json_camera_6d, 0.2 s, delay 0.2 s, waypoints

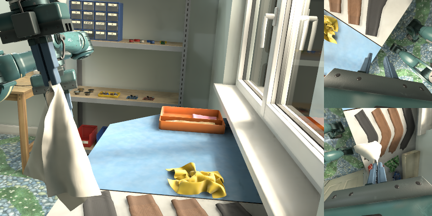R -197 -53 563, 19 95 26, 98 -16 -12, 2. L -273 23 865, 12 96 26, -96 18 -21, 33. Base. Camera 1242, 6 -96 -28
{"right": {"position": [-0.197, -0.053, 0.563], "rotation": [0.067, -0.280, 0.958, 0.979, -0.164, -0.117], "gripper": 0.002}, "left": {"position": [-0.273, 0.023, 0.865], "rotation": [0.246, 0.222, -0.944, -0.962, 0.179, -0.209], "gripper": 0.033}, "base": [0.000, 0.000, 0.000]}

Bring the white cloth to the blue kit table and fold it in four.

{"right": {"position": [-0.197, -0.053, 0.563], "rotation": [0.074, -0.283, 0.956, 0.979, -0.164, -0.124], "gripper": 0.002}, "left": {"position": [-0.273, 0.023, 0.864], "rotation": [0.236, 0.221, -0.946, -0.964, 0.177, -0.199], "gripper": 0.033}, "base": [0.000, 0.000, 0.000]}
